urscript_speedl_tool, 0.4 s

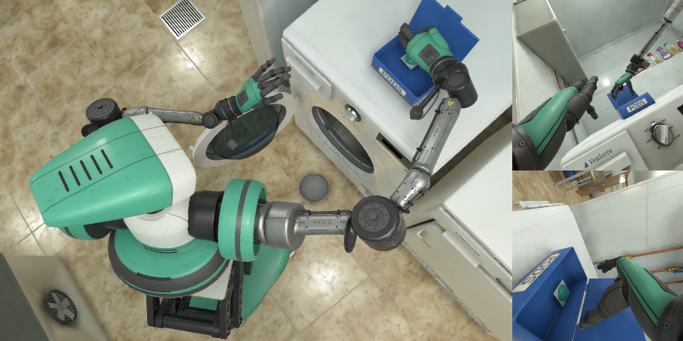R 277 945 518, 26 77 59, -70 -27 66, 96, tips 15 -12 123, 24 105 124, 6 106 125, -10 40 67, -22 39 62. L -69 1014 451, 90 35 28, -32 94 -15, 0, tips 56 -104 74, 27 -143 97, 4 -60 126, -13 -111 121, -40 -123 85. Camera 1904, -14 97 22, 99 15 0

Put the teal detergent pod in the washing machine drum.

speedl(in_tool([0.015, -0.001, 0.029, 0.07, 0.03, 0.06]), a=5) # right
rq_move(54) # right
set_thumb([0.000, 0.037, 0.003]) # right
set_index([0.000, -0.042, 0.003]) # right
set_middle([0.000, -0.033, 0.000]) # right
set_ring([0.000, 0.000, 0.000]) # right
set_little([-0.001, 0.002, -0.003]) # right
speedl(in_tool([0.000, 0.000, 0.000, 0.00, 0.00, 0.00]), a=5) # left
rq_move(255) # left
set_thumb([0.000, 0.000, 0.000]) # left
set_index([0.000, 0.000, 0.000]) # left
set_middle([0.000, 0.000, 0.000]) # left
set_ring([0.000, 0.000, 0.000]) # left
set_little([0.000, 0.000, 0.000]) # left
